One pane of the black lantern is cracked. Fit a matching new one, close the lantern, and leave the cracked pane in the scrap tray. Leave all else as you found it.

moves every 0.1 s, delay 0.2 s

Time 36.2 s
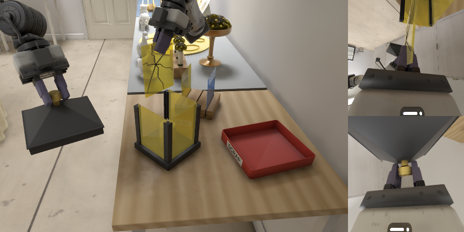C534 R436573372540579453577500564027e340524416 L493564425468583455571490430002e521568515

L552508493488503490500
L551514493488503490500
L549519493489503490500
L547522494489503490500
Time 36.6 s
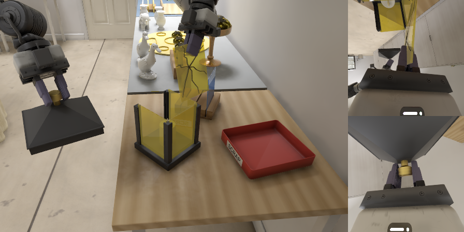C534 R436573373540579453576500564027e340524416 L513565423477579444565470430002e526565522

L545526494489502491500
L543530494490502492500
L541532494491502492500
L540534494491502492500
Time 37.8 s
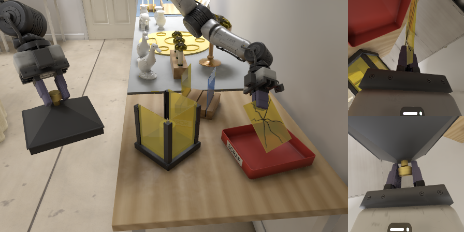C534 R436573373540579453577500564027e340524416 L566605417493555417538425446002e523568521

L504505499
hold
hold
hold
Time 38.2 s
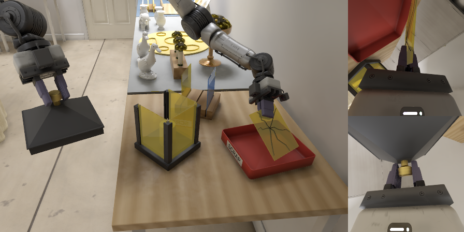C534 R436573373540579453576500564027e340524416 L570611416494552415536421450002e522568516

hold
L500503499500500499500
L500507499
L499512500
L499516500
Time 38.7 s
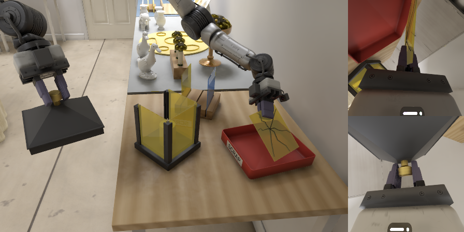C534 R436573373540579453577500564027e340524416 L570613416495552415535421449002e521568515

L500517499
L501515499
L501511500
L500507500500500500540
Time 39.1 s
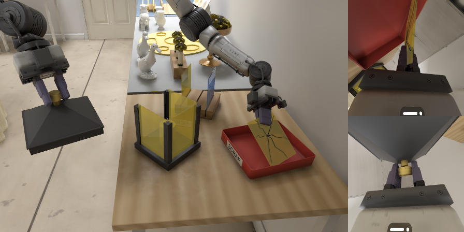C534 R436573372540579453577500564027e340524416 L570620416495552415535421449002e520568511

L500503500500500500540
L500500500500500500540
L501499500500500500540
L501500500500500500540
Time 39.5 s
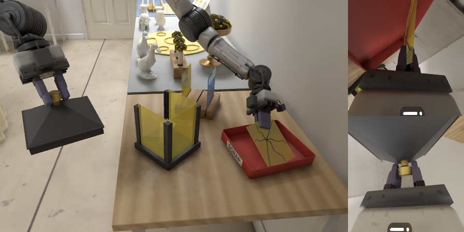C534 R436573373540579453576500564027e340524416 L570622416494552415535421449009e519568509

L500500499500500500540
L500500499500500500540
L500500500500500500540
L500499500500500500540
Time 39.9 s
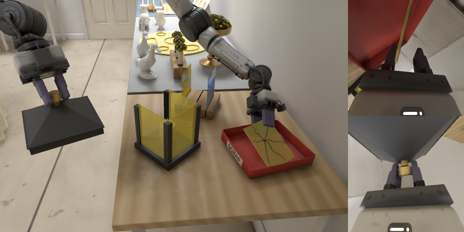C534 R436573373540579453576500564027e340524416 L570622416494552415535421449045e519568509

L500499500500500500536
hold
hold
hold
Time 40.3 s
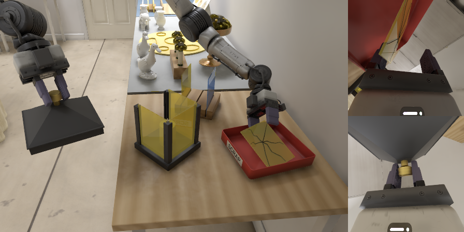C534 R436573373540579453576500564027e340524416 L570622416494552415535421449081e519568509

hold
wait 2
L499500502
L496500505
L493499510
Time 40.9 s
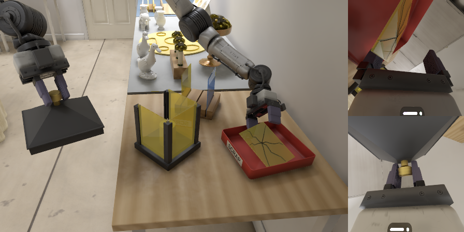C534 R436573373540579453576500564027e340524416 L570622416494552415535421449094e519568510

L491497514
L491488514e498509529
L492478512500500500460e501506530
L492470511500502498460
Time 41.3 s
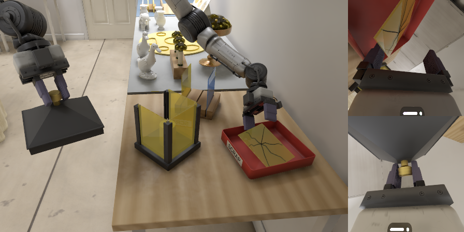C534 R436573373540579453576500564027e340524416 L567621420495552415535421449094e519571517

L491468512500505495460
L488473515500510492460
L485480518500513489460
L484483519500514488460
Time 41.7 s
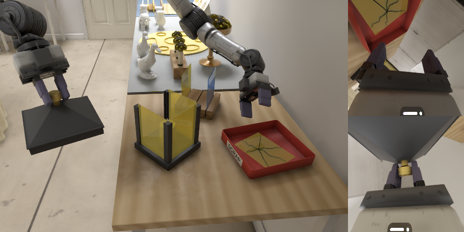C534 R437573373540579453576500564027e340524416 L564610425494553415531420448082e521571531

L485484519500514487460
L485485519499514487500
L485486520500514488500
L484488520500514488500
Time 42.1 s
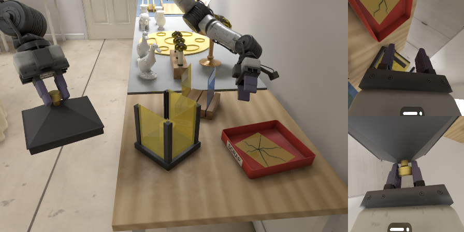C534 R436573373540579453576500564027e340524416 L557602434487555418504417444046e524568543

L485489519500514487500
L485490520500514487500e503490521
L485490520500514487500e503490521
L485491520500514487500e504489520
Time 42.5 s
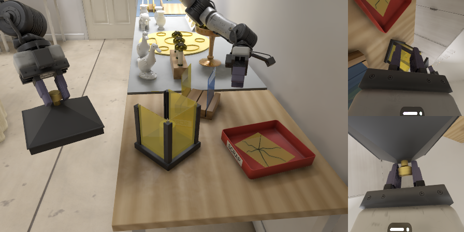C534 R436573373540579453576500564027e340524416 L550596442481559421476419446024e527563554

L485492520500514488500
L485493520500514488500
L485495520500514487500
L485496520500514487500
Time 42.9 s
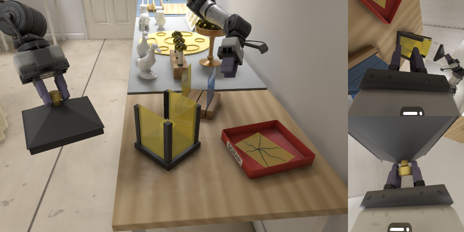C534 R436573373540579453576500564027e340524416 L543592452477563426450427453024e528558563

L485496520500514487500
L486497520501514487500
L486498520501513487500
L486499520500513488500
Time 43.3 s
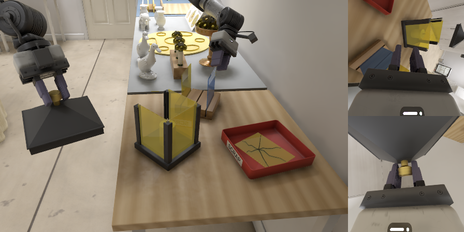C534 R436573373540579453576500564027e340524416 L536590461475568431428439466024e529553572

L485500520500514488500
L485502520500514487500
L486502520500514487500
L486503520500514487500
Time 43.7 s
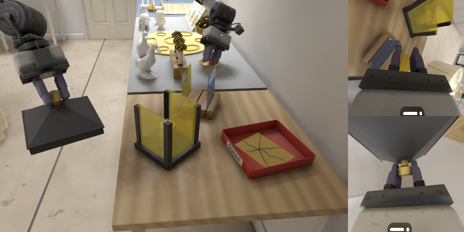C534 R436573373540579453576500564027e340524416 L530589470475574437412456483024e529547579

L486504520501514487500
L486505520501514488500
L486506519500514488500
L486507520500513487500
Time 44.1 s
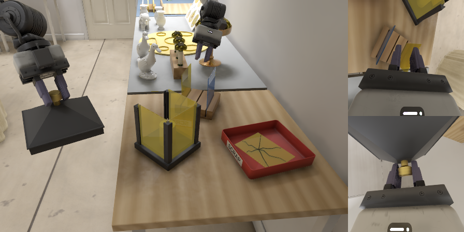C534 R436573373540579453576500564027e340524416 L524591479478579442403474502024e528542586

L486507520500513487500
L488506517500512489500
L491506513500510491500e492499510
L494504509500507494500e489505508
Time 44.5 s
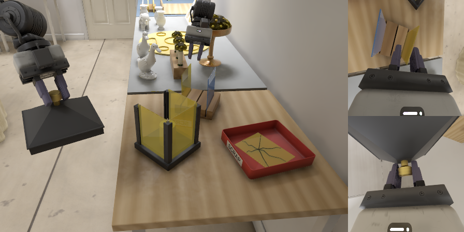C534 R436573373540579453576500564027e340524416 L517594488483583447403496525024e524538593

L495502506501504497500e490507506
hold
L500500500500500499500
hold
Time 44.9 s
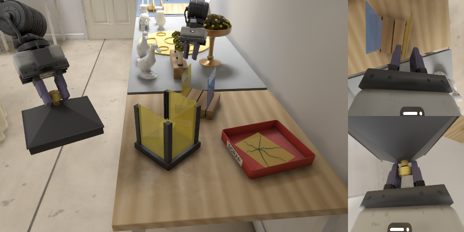C534 R436573373540579453577500564027e340524416 L514595492485585449406503533024e521540596

hold
L499505497
L499510494
L497516490
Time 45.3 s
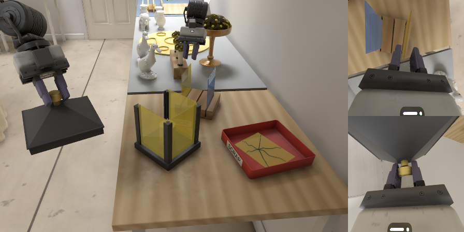C534 R436573373540579453577500564027e340524416 L514596492485585449406504533024e520541595

L496521486
L496522486
L496520488
L497515491
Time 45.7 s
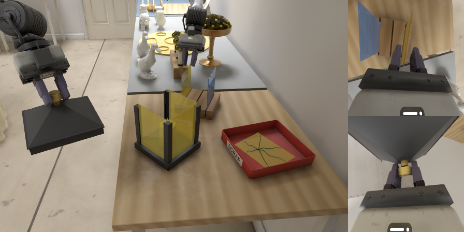C534 R437573373540579453577500564027e340524416 L513602488485585449406504533024e520546591

L499509494
L500504497
hold
hold
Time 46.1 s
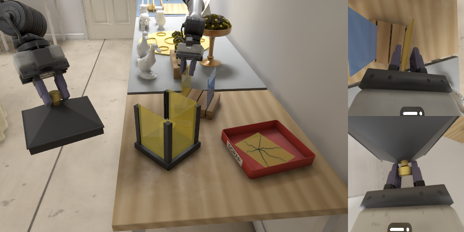C534 R436573373540579453577500564027e340524416 L512609484485585449406504533024e519552587

L500500500500500500476
hold
hold
hold
hold
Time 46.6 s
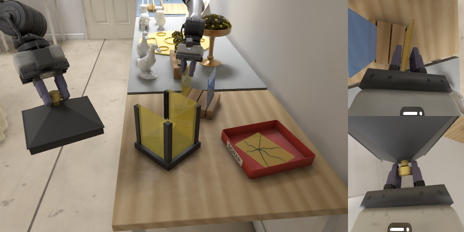C534 R436573373540579453576500564027e340524416 L512609484485585449406504533018e519552587

hold
hold
hold
L500497500
L500493500
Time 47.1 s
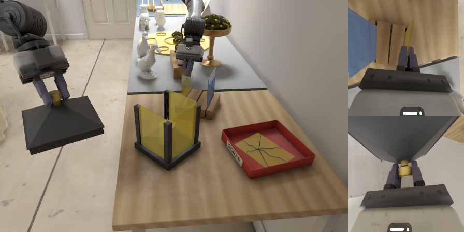C534 R436573373540579453577500564027e340524416 L512609484485585449406504533002e519552587

L500484500
L500476500
L501465499
L501458499
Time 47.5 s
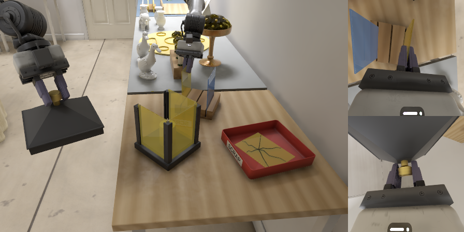C534 R436573373540579453576500564027e340524416 L511603484485585449406504533002e521549588

L500459499e512482502
L500465500
L500475500
L500485499
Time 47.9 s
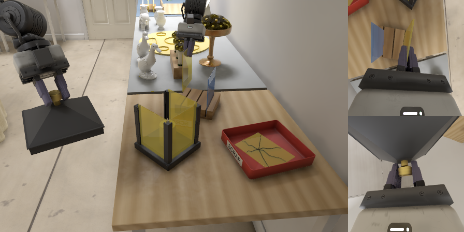C534 R437573373540579453576500564027e340524416 L512586484485585449406504533002e525542589

L500493499
hold
hold
L497496494500501500500
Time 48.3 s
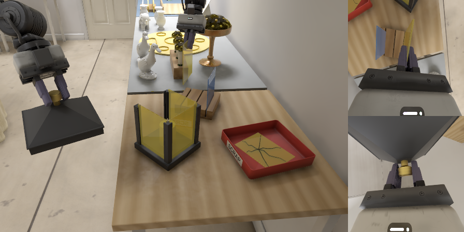C534 R436573372540579453577500564027e340524416 L512582484485585449406504533002e526541589

L494490487500503500500
L489483476500505500500
L484478468501506500500
L483478467501506499500e535483451
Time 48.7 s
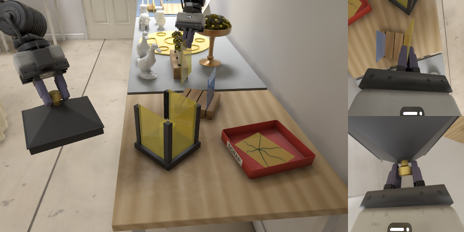C534 R436573373540579453577500564027e340524416 L509578478483585450407503537002e532541581

L485481470501506500500e532476453
L487484473501506500500e522485457
L487486474501505500500e507508460
L486487473501505500500e495531462
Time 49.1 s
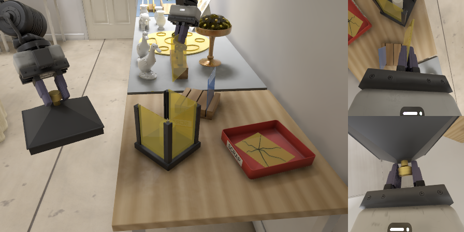C534 R437573372540579453577500564027e340524416 L503570466480586453411503545002e543534565

L485488471501506500500e487541459
L482489466501507501500e485537450
L479489460501508500500e486528441
L478490455501508500500e484521437
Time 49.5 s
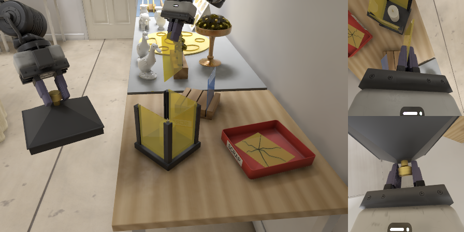C534 R436573373540579453577500564027e340524416 L497565454476587457415502552002e543544548

L477493453501509500500e481516437
L478498457501509500500e479512445
L480503462501508500500
L486509473501505500500
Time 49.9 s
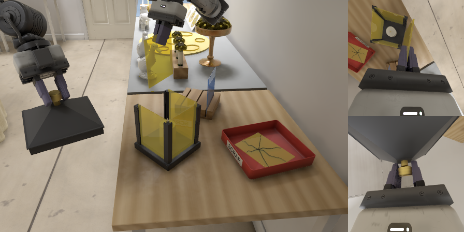C534 R436573372540579453577500564027e340524416 L487562435471588463423501563002e536555521

L494514487
L499514497
L500511500
L500505500
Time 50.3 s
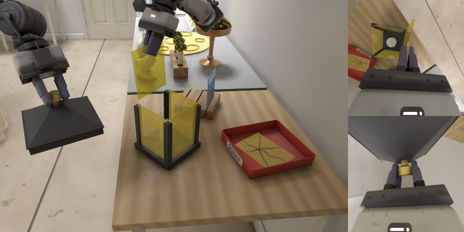C534 R436573372540579453576500564027e340524416 L482567425469589466427500568002e529558508

hold
hold
hold
hold
L500500499500501500500
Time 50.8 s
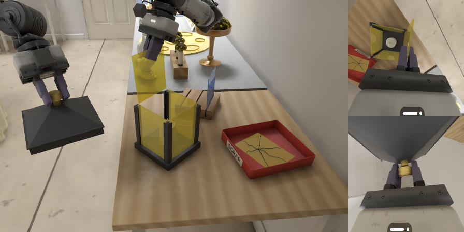C534 R436573373540579453576500564027e340524416 L482569425469589466427500568002e529559509

L501501499
L500503499
L500504500
L500504499
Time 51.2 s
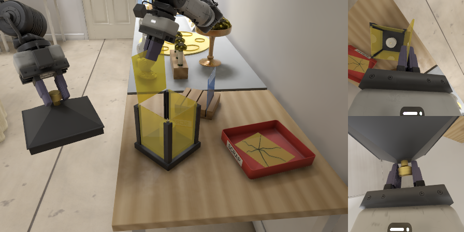C534 R436573373540579453577500564027e340524416 L482569425468589466427500568002e529559509

L500504499
L499505499
L500505500
L500504500
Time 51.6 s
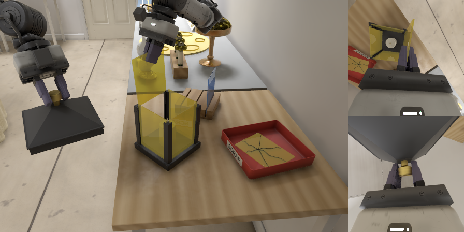C534 R436573373540579453577500564027e340524416 L482571425468589466427500568002e528559510

L500502499
L500501499
hold
L500500500500500500500
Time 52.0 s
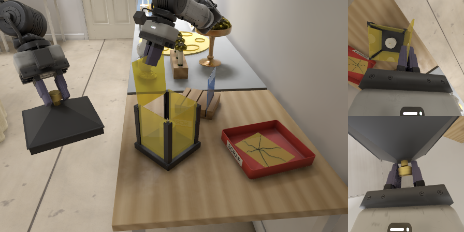C534 R436573373540579453576500564027e340524416 L482573425469589467427500568002e528560510

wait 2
L501500500
L501502501499500501500
L502506502497500502500
L503510503497500503500
L503515503497500503500
